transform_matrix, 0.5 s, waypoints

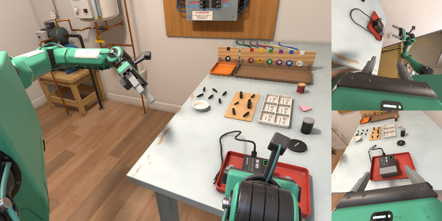R 546 -268 124, 63 53 -57, 64 -76 0, 104. L 463 130 180, 6 -93 -35, -52 -33 79, 62. Camera 245 -489 527, 35 77 -54, 88 -47 -10
right matrix: 0.436 0.645 0.628 0.546 0.363 -0.765 0.533 -0.268 0.824 -0.004 -0.567 0.124; gripper: 0.104
left matrix: 0.852 -0.520 0.057 0.463 -0.138 -0.329 -0.934 0.130 0.504 0.788 -0.352 0.180; gripper: 0.062

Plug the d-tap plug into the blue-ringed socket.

right matrix: 0.439 0.648 0.623 0.545 0.362 -0.762 0.537 -0.269 0.822 -0.010 -0.569 0.126
left matrix: 0.851 -0.521 0.060 0.463 -0.132 -0.323 -0.937 0.130 0.508 0.790 -0.344 0.179
